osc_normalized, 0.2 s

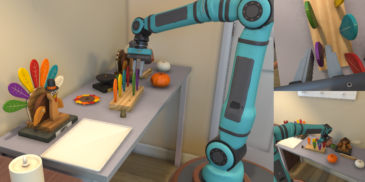R 511 -125 116, -2 34 -94, 100 7 0, 22. Base. Camera 109 1137 556, 28 -88 -37, -95 -31 2

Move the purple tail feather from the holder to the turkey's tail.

[0.001, 0.001, -0.002, 0.000, 0.000, 0.000, 0.99, 0.000, 0.000, 0.000]
